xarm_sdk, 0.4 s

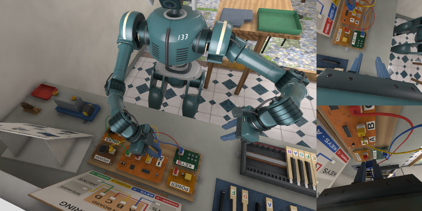R 542 80 129, 0 58 -81, -100 -7 -5, 19. L 420 309 214, -1 -49 -87, -100 0 1, 38. Base. Camera 768 203 770, -56 -24 -79, -34 94 -5
right.set_servo_cartesian([541.6, 80.0, 129.3, -176.4, 35.3, -83.8])
right.set_gripper_position(147)
left.set_servo_cartesian([419.9, 309.1, 214.0, 179.1, -29.6, -89.7])
left.set_gripper_position(293)
base.move(0.0, 0.0, 0.0)

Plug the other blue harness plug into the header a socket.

right.set_servo_cartesian([552.0, 75.0, 82.8, -179.7, 34.6, -90.0])
right.set_gripper_position(69)
left.set_servo_cartesian([419.7, 308.9, 214.0, 179.1, -29.7, -89.7])
base.move(-0.1, -0.2, 0.0)
